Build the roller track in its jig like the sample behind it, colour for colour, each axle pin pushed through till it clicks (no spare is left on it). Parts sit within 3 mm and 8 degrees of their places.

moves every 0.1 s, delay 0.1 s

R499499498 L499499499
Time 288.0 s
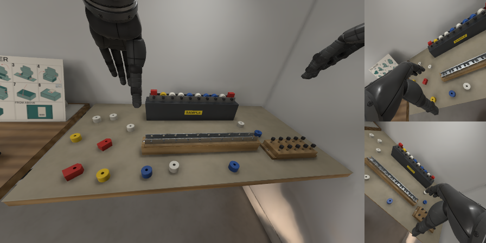C533 R585511320500600500469500595096t515488623i521606624m504606625r487607622l472604602e623528269 L477523315500600500531500405096t515512623i521394624m504394625r487393622l472396602e421499250 E482518

R499496498 L499496498
R500491497501500500500e500494499 L500491497501500500500e501501506
R500483496e501487497 L501483496e502498507
R500477495e501480496 L501477495e504493507
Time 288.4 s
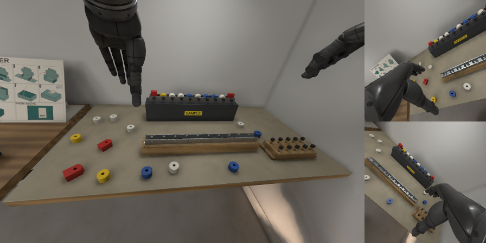C533 R585511320500600500469500595096t515488623i521606624m504606625r487607622l472604602e622529270 L477523316500600500531500405096t515512623i521394624m504394625r487393622l472396602e420501251 E482518

R500473496e499477499 L500472496e506489504
R500470497e497475501 L499470498e507487503
R499471499e497475501 L499472499e507485502
R499475499500500500500e499477499 L499476499e506484500
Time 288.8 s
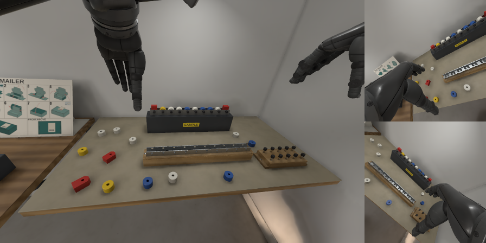C529 R582512327500600501469499595096t515488623i521606624m504606625r487607622l472604602e619532278 L474524322500600501531501405096t515512623i521394624m504394625r487393622l472396602e420509260 E482518

R499477499e499479499 L499477499e505483499
R499477499e499479499 L499477499e505483499
R499474499e498476499 L499475499e506483499
R499476499e499478499 L499477499e506484499
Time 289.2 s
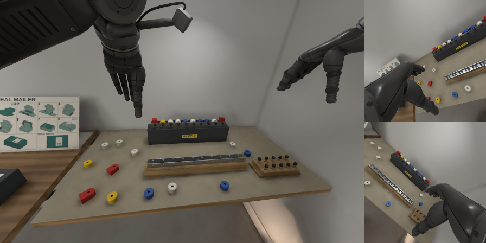C526 R580515334500600501469499595096t515488623i521606624m504606625r487607622l472604602e616535285 L472527329500600500531500405096t515512623i521394624m504394625r487393622l472396602e419515266 E482518

R499477499e499479499 L499478500e506484499
R499478500e499479499 L499478500e506484499
R499478500e499479499 L499478499e506484500
R499477500e499479499 L499478499e505485500
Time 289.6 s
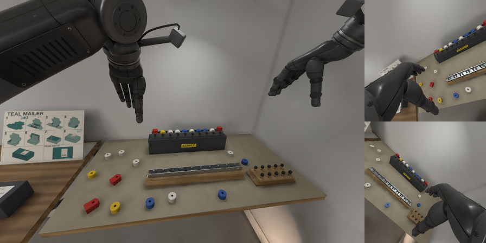C524 R578517341500600501468499595096t515488623i521606624m504606625r487607622l472604602e613536290 L470529335500600500532500405096t515512623i521394624m504394625r487393622l472396602e419519271 E482518

R498476499e499477499 L499477499e506484500
R498476499e498477499 L499478500e507485501
R499478500e498479499 L498479500e507488502
R499481500e499482500 L498482500e507491504
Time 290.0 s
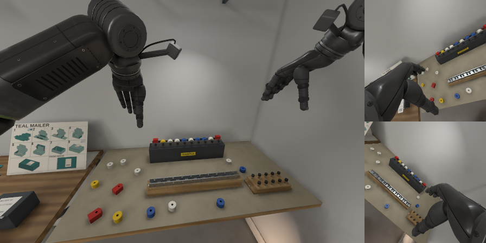C522 R576519346500600501468499595096t515488623i521606624m504606625r487607622l472604602e611538295 L468531340500600500532500405096t515512623i521394624m504394625r487393622l472396602e420524276 E482518

R499487500e503485497 L499487500e505494505
R498493500499500500500e503490497 L499493500500500500500e504499505
Re502496498 Le503503504
hold
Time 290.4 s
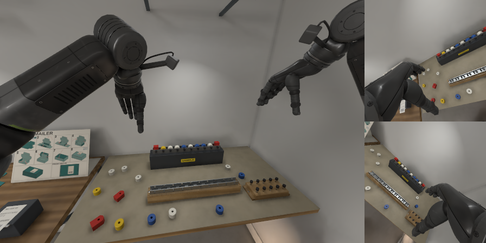C521 R574523349500600500468500595096t515488623i521606624m504606625r487607622l472604602e610539297 L467535343500600500532500405096t515512623i521394624m504394625r487393622l472396602e420529280 E482518

L499498499500500500500
hold
hold
L500498497 B501499499
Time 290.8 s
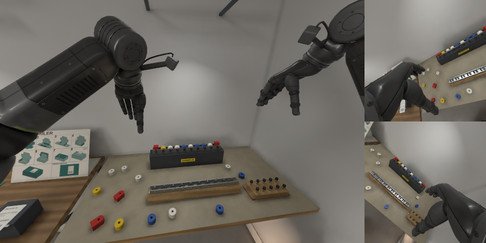C521 R574523349500600500468500595096t515488623i521606624m504606625r487607622l472604602e610539296 L467535343500600500532500405096t515512623i521394624m504394625r487393622l472396602e421530281 E482518

B505491495
B512480488
R503500502500500500500 B519467480
B524457474
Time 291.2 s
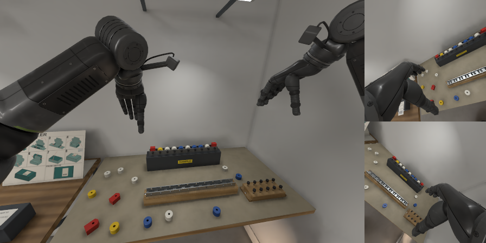C520 R575522349500600500468500595096t515488623i521606624m504606625r487607622l472604602e611539298 L467535343501600501532500405096t515512623i521394624m504394625r487393622l472396602e421530281 E482518

R506503506 B527452472
B528449470
B527451471
B524457474
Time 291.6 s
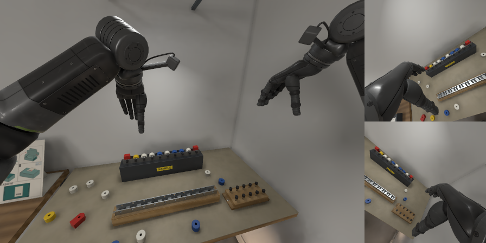C521 R575523349500600499468500595096t515488623i521606624m504606625r487607622l472604602e607539294 L467535343500600500532500405096t515512623i521394624m504394625r487393622l472396602e418530277 E482518

B519467480
B512478486
B505491494
hold
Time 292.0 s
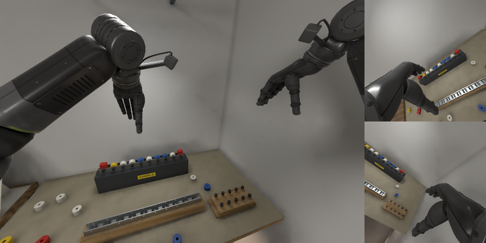C521 R574523348500600500468500595096t515488623i521606624m504606625r487607622l472604602e608539295 L466535342500600500532500405096t515512623i521394624m504394625r487393622l472396602e418530278 E482518

hold
hold
hold
hold
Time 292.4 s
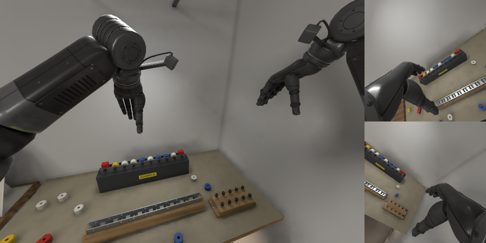C521 R574522349500600500468500595096t515488623i521606624m504606625r487607622l472604602e611539297 L467535343500600500532500405096t515512623i521394624m504394625r487393622l472396602e421530281 E482518

hold
hold
hold
hold
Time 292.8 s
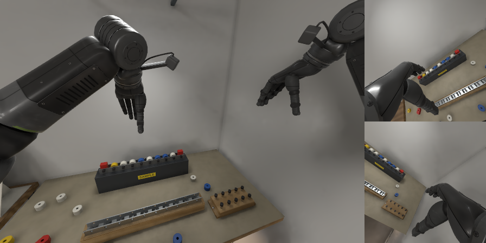C521 R574523349500600500468500595096t515488623i521606624m504606625r487607622l472604602e610539296 L467535343500600500532500405096t515512623i521394624m504394625r487393622l472396602e420530280 E482518

hold
E501501
E511516
E531544
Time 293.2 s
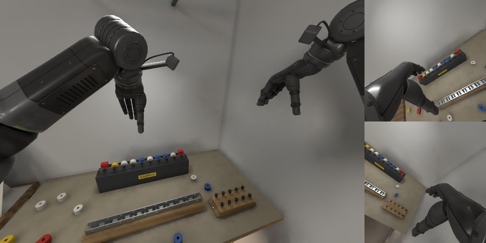C521 R575522349500600500469500595096t515488623i521606624m504606625r487607622l472604602e611539296 L467535343500600500532500405096t515512623i521394624m504394625r487393622l472396602e421530281 E482519

E551574
E563590
E560586
E542561
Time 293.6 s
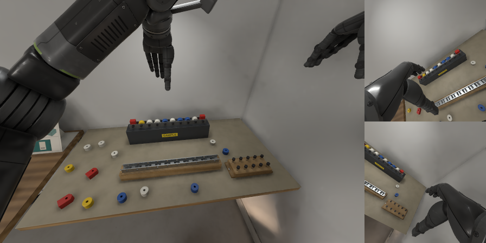C538 R599515333500600500489500599096t515488623i521606624m504606625r487607622l472604602e623532274 L492528350500600500512500401096t515512623i521394624m504394625r487393622l472396602e434523298 E494536

hold
hold
hold
hold
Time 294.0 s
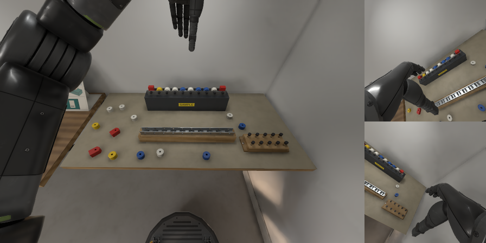C547 R610512324500600500499500600096t515488623i521606624m504606625r487607622l472604602e627528263 L505524352500600500501500400096t515512623i521394624m504394625r487393622l472396602e442519307 E500545

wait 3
Li499500500m500504500
Li498500500m500524497r500516501l500505502
Li496500500m501550480r500544493l502529507
Li495500500m502553456r502561465l506557491
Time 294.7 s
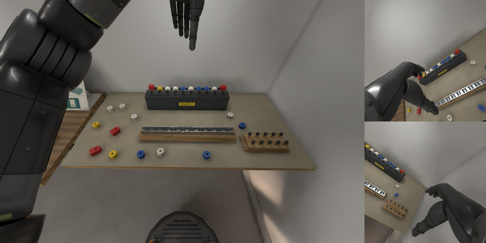C547 R610512324500600500500500600096t515488623i521606624m504606625r487607622l472604602e627528263 L506524352500600500501500400094t515512623i520394624m504412624r487405623l472400604e442519307 E500545

Lm502532458r503546448l507557463
Lm501511476r502517459l504530455
Lr501503483l500506469
Lm500501495r500500497l500500491
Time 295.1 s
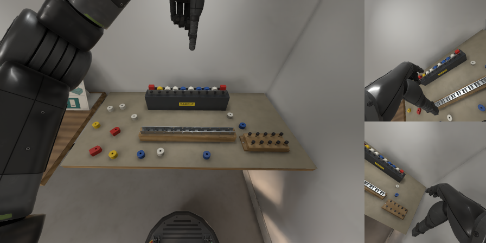C547 R610512324500600500500500600096t515488623i521606624m504606625r487607622l472604602e627528263 L505524352500600500501500400071t515512623i515396624m506456579r490459571l478462567e442519307 E500545

Lr500500496l501500496
Ri499500500m500496500
Ri497500500m500476497r500484501l500495502 Lr500500498
Ri496500500m501450480r500456492l502471507 Lr500500499
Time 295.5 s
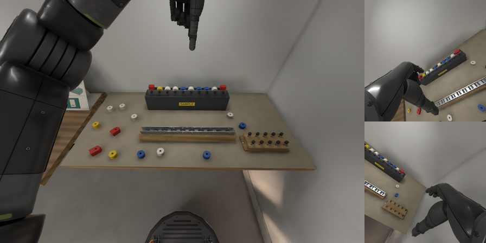C547 R610512324500600500500500600096t515488623i520606624m504603625r487606622l472604602e627528263 L505524352500600500501500400071t515512623i515396624m506456575r490460567l479461560e442519307 E500545

Ri496500500m502447456r502439465l506443491
Ri497500500m502468458r503455448l507443463
Rm501489476l504470455
Rl500494469
